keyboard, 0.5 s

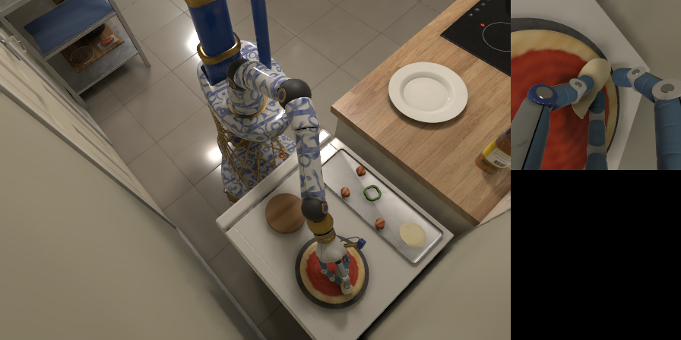R 143 1075 126, 31 67 -67, -68 -34 -65, 17, tips 0 -11 148, 24 14 147, -9 7 147. Base. Camera 1135, -10 90 42, 99 11 0

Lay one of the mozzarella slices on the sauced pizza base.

> a4 f20 s3 x1
